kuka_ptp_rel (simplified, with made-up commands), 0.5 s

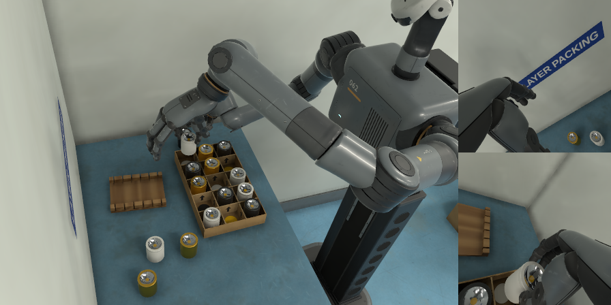R joints -12 32 -10 119 -5 -83 67, 458 -392 146, 1 -1 -100, 67 -75 1, 45, tips 16 15 123, 26 76 125, 6 77 125, -14 43 56. L joints 101 42 -64 74 -107 87 -127, 620 -19 534, 0 0 -100, -100 0 0, 96, tips 17 13 122, 29 -106 123, 6 -107 125, -18 -107 121. Torso joints 786. Base. Camera 841 611 1186, -34 -61 -71, -91 39 9

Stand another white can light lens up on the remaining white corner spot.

R: PTP_REL {A1 -0.16, A2 -1.29, A3 -1.79, A4 -5.29, A5 -2.22, A6 5.04, A7 1.65}
R: GRIP(31.0)
R: SET_thumb({thumb_x 1.4, thumb_y -0.2, thumb_z -0.4})
L: PTP_REL {A1 0.00, A2 -0.07, A3 -0.02, A4 -0.13, A5 -0.01, A6 -0.03, A7 -0.06}
